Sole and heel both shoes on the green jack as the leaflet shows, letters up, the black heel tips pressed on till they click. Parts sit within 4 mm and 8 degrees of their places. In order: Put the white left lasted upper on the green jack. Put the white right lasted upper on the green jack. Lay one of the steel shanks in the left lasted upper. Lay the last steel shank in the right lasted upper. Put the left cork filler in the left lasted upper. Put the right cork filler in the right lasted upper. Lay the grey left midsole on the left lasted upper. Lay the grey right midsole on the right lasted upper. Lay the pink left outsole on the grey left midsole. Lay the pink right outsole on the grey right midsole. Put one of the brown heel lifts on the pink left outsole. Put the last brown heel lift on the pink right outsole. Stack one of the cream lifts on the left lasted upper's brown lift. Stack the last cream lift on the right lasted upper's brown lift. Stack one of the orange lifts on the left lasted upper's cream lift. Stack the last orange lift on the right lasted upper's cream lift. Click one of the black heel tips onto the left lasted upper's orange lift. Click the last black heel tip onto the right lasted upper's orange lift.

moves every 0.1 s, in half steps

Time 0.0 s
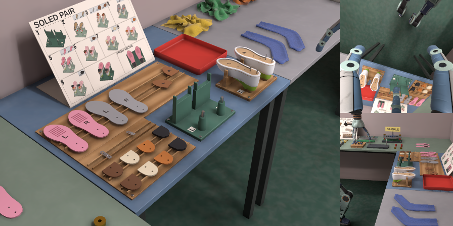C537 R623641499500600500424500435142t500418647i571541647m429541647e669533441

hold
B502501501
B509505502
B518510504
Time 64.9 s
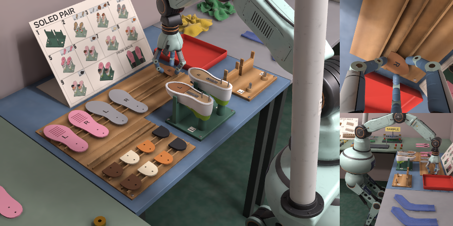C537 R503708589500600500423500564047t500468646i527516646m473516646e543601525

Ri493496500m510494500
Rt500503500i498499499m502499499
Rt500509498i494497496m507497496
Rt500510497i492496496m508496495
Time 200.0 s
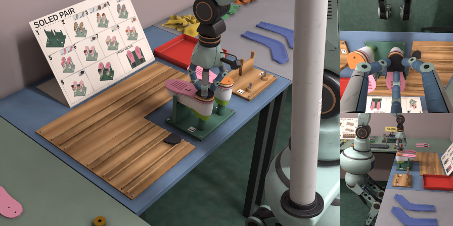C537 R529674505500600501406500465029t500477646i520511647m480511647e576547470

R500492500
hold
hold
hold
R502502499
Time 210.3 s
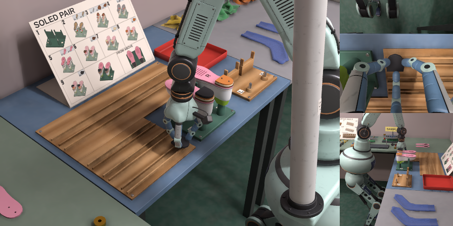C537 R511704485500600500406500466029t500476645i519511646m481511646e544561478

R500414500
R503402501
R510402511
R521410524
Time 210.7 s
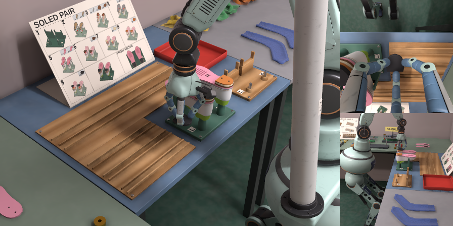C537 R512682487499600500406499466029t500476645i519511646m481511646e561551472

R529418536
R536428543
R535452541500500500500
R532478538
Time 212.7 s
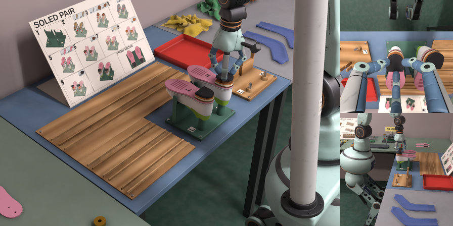C537 R544672524499600500406499466030t500476645i519511646m481511646e576547473

R500506500
R500508500
R500510500
R500512500
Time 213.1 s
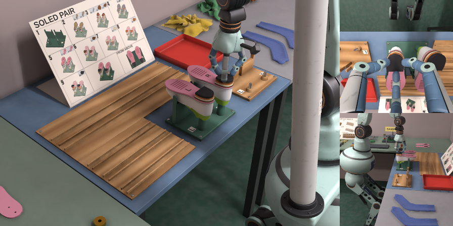C537 R544673524500600500406500466030t500475645i519511645m481510646e576547473

R500518500
R500522500
R500520500i494496498m506497498
R500520500
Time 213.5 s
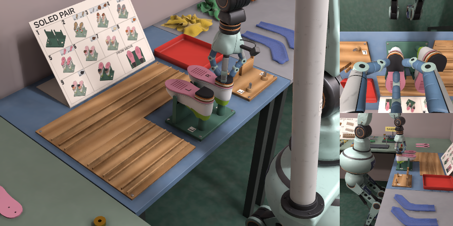C537 R544674524500600501406500466030t500476645i520511645m481511645e575548474

hold
hold
R503510501
R503500501
R500496500
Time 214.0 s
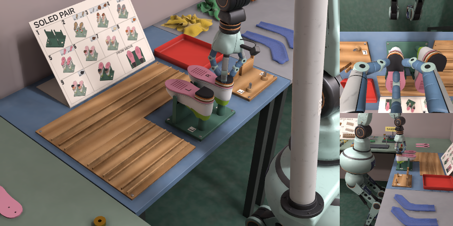C537 R544674524500600500406500466030t500475645i519511646m481511646e576548474

R500492500
hold
hold
Rt500503500i496498499m504498499
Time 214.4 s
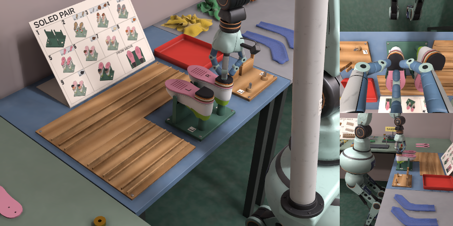C537 R544673524500600500406500466020t500478645i514508644m486508644e576547473

hold
Rt500506502i501501503m499501503
Rt500501502m499501503
Rt500502502i500500503m499500503
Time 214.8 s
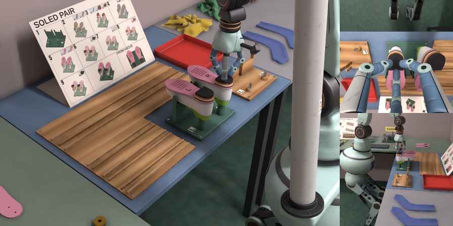C537 R544673524500600500406500466018t500482647i514508646m486508646e576547473

Rt500501500i500500501m500499500
Rt500505498i495497498m504497498
Rt500503498i497499498m503499498
R500498500t500496500i504502499m496503500
Rt500488501i511507501m489507501
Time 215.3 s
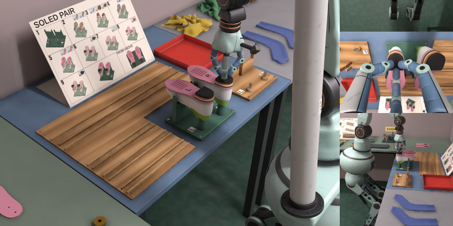C537 R544673524500600500406500466012t500484645i512507645m488507645e576547473

R500498500t500487502i513507502m487507502
Rm491505501
R502500499500502500500t500497500
hold
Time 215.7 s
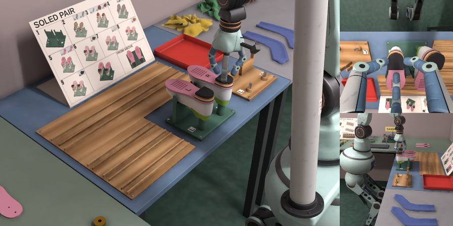C537 R544673524500600500406500467039t500472647i524514647m476514647e576547473

hold
R500504500
R500510500
R500510500
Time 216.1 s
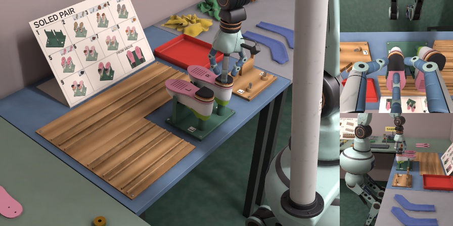C537 R545674524500600500406500467040t500472647i524514647m476514647e576547473

R500506500
hold
Rt500499500
Ri493496500m506497500
Ri489494500m510494500
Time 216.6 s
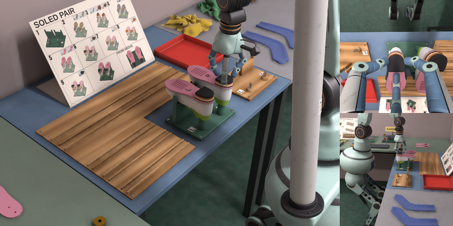C537 R545674524500600500406500467040t500472646i524514647m476514647e576548474

Rm510494500
Rt500503499i497499497m502499498
Rt500506498i493497495m506498495
R502504499499500498500
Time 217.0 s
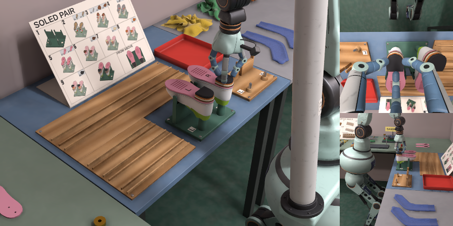C537 R544674524499600500406500467033t500473646i521511647m479511647e576547474

Rt500506499i492496497m507497497
Rt500505499m508496497
Rt500506499i491495497m509495497
Rt500506498i491494496m510495496
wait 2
R500500500
R500498500
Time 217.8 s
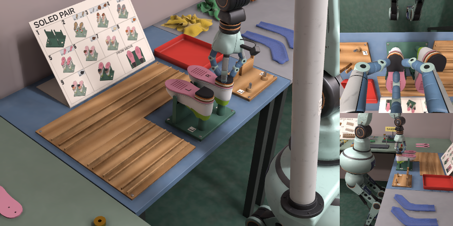C537 R545674524500600500406500467029t500476646i519511646m480511646e576547474

R501494502t500505499i492495497m508495497
Rt500503499i494496498m507496498
R502494499t500504498i493496497m507496497
Rt500505498i493495497m508496497
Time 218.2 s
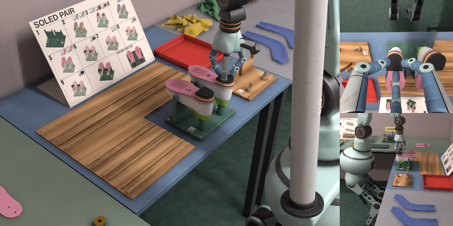C537 R545673524500600500406500467027t500477646i517510646m481510646e576547473

Ri493496496m508496496
Rt500504499i495497498m506497498
Rt500500502i502501503m499501503
hold
